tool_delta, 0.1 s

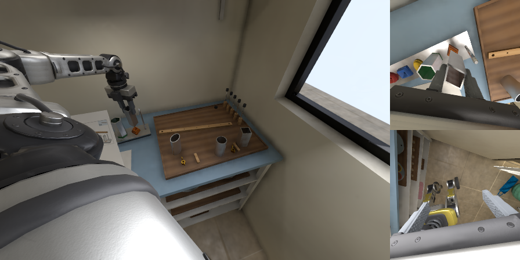R 293 133 -70, 0 100 0, 73 0 -68, 110. L -308 384 533, 1 100 -1, 97 -1 -23, 35. Base. Head 43 44. Camera 539, 0 69 72, 100 0 0

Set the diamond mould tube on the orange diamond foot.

R500500500 L501491515501500500488 B500500500
